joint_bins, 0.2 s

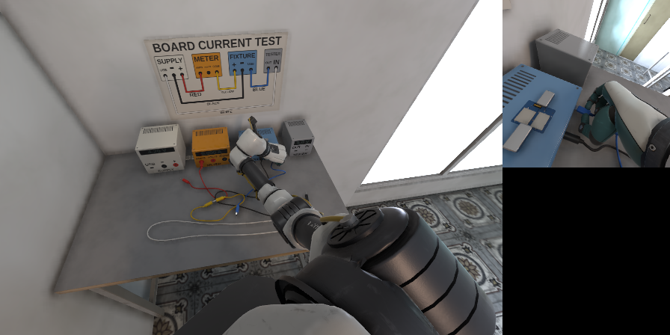R joints 25 19 62 -24 -88 122, 468 -526 29, 28 -18 -94, -54 -84 0, 2, tips 17 34 106, 18 57 108, 7 45 63, -10 44 56, -22 42 51. Torso joints 435. Base. Head -40 49. Camera 49 -53 685, 51 -42 -75, -64 -77 0

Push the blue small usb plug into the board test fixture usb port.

128 128 128 128 128 128 1 128 128 128 128 128 128 128 128 128 128 128 128 128 128 128 128 128 128 128 128 128
